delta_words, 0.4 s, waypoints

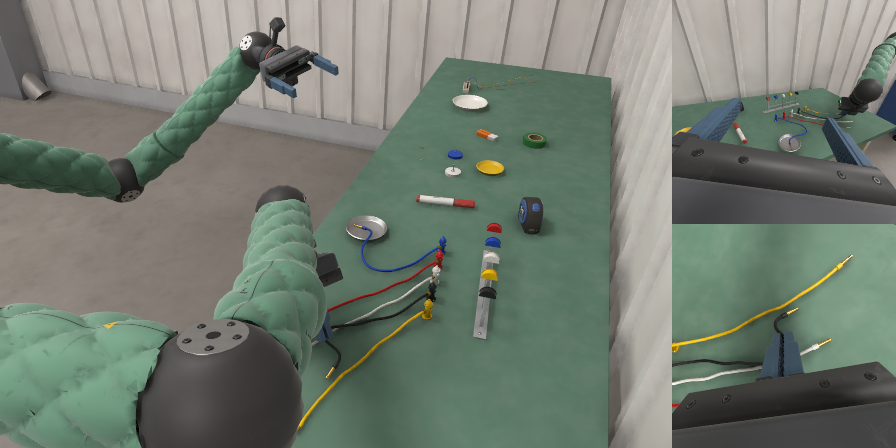R -25 663 616, 30 82 -48, -84 -1 -54, 3. L -53 433 1140, 66 7 -74, -74 17 -65, 110. Camera 707, 0 58 81, 100 1 0

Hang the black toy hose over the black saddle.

R right 42 up 87 away 9 tipaway 7 ccw 24 tipleft 10 close 3 L up 1 near 1 tipaway 0
